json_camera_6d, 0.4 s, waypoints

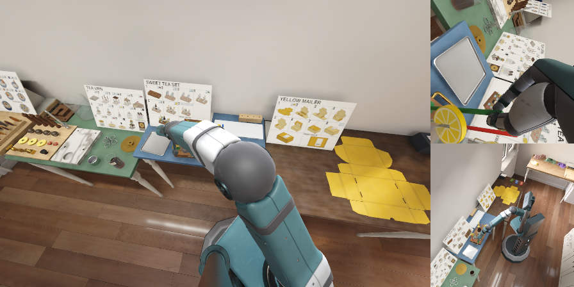R -227 -49 747, 14 4 99, -96 -24 15, 0, tips 15 36 125, 16 55 126, 6 44 67. Base. Head 44 57. Camera 792, 0 -54 -84
{"arm": {"position": [-0.227, -0.049, 0.747], "rotation": [-0.247, 0.969, -0.009, -0.959, -0.243, 0.146], "gripper": 0.000, "thumb": [0.015, 0.036, 0.125], "index": [0.016, 0.055, 0.126], "middle": [0.006, 0.044, 0.067]}, "base": [0.000, 0.000, 0.000], "head": [0.775, 1.003]}

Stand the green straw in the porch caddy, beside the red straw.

{"arm": {"position": [-0.227, -0.047, 0.751], "rotation": [-0.248, 0.969, -0.008, -0.959, -0.244, 0.146], "gripper": 0.000, "thumb": [0.015, 0.038, 0.124], "index": [0.016, 0.054, 0.125], "middle": [0.006, 0.044, 0.067]}, "base": [0.000, 0.000, 0.000], "head": [0.775, 1.003]}
